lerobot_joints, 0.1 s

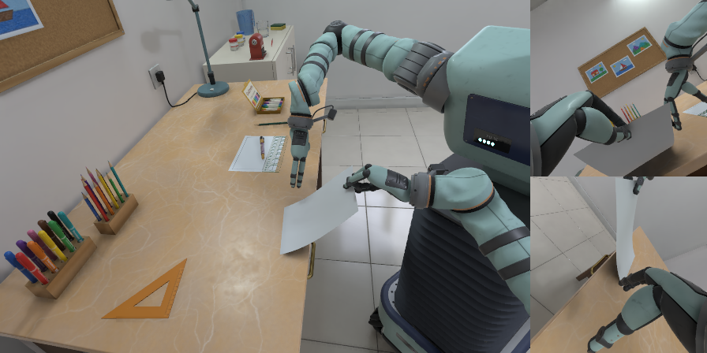R joints -38 89 44 135 100 -55 6, 383 -354 805, 1 -15 -99, 74 67 -9, 81, tips 13 -10 103, 18 89 104, 3 90 105. L joints 68 25 -67 129 5 -67 97, 401 -162 880, 30 -71 -63, -55 41 -73, 0, tips 12 -33 105, 14 -44 105, 5 -37 59. Torso joints 116. Camera 767 166 1294, -37 -70 -61, -83 55 -12
{"right_j1.pos": -37.7, "right_j2.pos": 89.5, "right_j3.pos": 44.4, "right_j4.pos": 135.0, "right_j5.pos": 99.9, "right_j6.pos": -54.9, "right_j7.pos": 6.4, "right_grip.pos": 100, "right_thumb_x.pos": 12.9, "right_thumb_y.pos": -10.5, "right_thumb_z.pos": 103.3, "right_index_x.pos": 17.8, "right_index_y.pos": 89.0, "right_index_z.pos": 104.3, "right_middle_x.pos": 3.2, "right_middle_y.pos": 89.7, "right_middle_z.pos": 105.2, "left_j1.pos": 67.7, "left_j2.pos": 24.8, "left_j3.pos": -67.0, "left_j4.pos": 129.2, "left_j5.pos": 5.4, "left_j6.pos": -66.7, "left_j7.pos": 97.3, "left_grip.pos": 0, "left_thumb_x.pos": 12.2, "left_thumb_y.pos": -32.7, "left_thumb_z.pos": 105.3, "left_index_x.pos": 13.8, "left_index_y.pos": -44.0, "left_index_z.pos": 105.5, "left_middle_x.pos": 5.3, "left_middle_y.pos": -36.7, "left_middle_z.pos": 59.3, "t1.pos": 115.5}

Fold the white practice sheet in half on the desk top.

{"right_j1.pos": -37.7, "right_j2.pos": 89.4, "right_j3.pos": 44.5, "right_j4.pos": 135.0, "right_j5.pos": 100.0, "right_j6.pos": -54.9, "right_j7.pos": 6.4, "right_grip.pos": 100, "right_thumb_x.pos": 12.4, "right_thumb_y.pos": -11.3, "right_thumb_z.pos": 103.0, "right_index_x.pos": 17.8, "right_index_y.pos": 89.0, "right_index_z.pos": 104.3, "right_middle_x.pos": 3.8, "right_middle_y.pos": 89.0, "right_middle_z.pos": 105.8, "left_j1.pos": 70.5, "left_j2.pos": 24.6, "left_j3.pos": -61.4, "left_j4.pos": 136.7, "left_j5.pos": 23.5, "left_j6.pos": -81.1, "left_j7.pos": 98.9, "left_grip.pos": 0, "left_thumb_x.pos": 12.8, "left_thumb_y.pos": -39.3, "left_thumb_z.pos": 104.3, "left_index_x.pos": 15.1, "left_index_y.pos": -39.0, "left_index_z.pos": 104.1, "left_middle_x.pos": 5.2, "left_middle_y.pos": -36.7, "left_middle_z.pos": 59.2, "t1.pos": 115.3}
